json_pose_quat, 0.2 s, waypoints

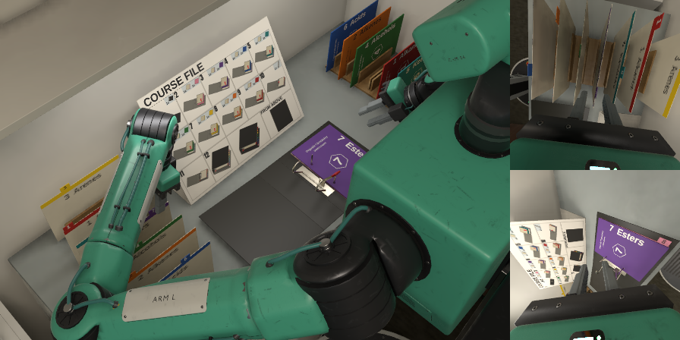R 405 -322 1011, 63 34 -70, -67 -21 -71, 28. L 564 214 1045, 2 16 -99, 100 -4 1, 30. Base. Camera -86 574 2086, 42 -43 -79, -72 -70 0
{"right": {"position": [0.405, -0.322, 1.011], "rotation": [0.346, -0.759, 0.523, -0.177], "gripper": 0.028}, "left": {"position": [0.564, 0.214, 1.045], "rotation": [0.053, -0.717, -0.692, -0.062], "gripper": 0.030}, "base": [0.000, 0.000, 0.000]}

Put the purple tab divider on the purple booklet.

{"right": {"position": [0.405, -0.323, 1.012], "rotation": [0.348, -0.760, 0.519, -0.177]}, "left": {"position": [0.569, 0.218, 1.044], "rotation": [0.063, -0.715, -0.694, -0.064]}, "base": [0.000, 0.000, -0.001]}
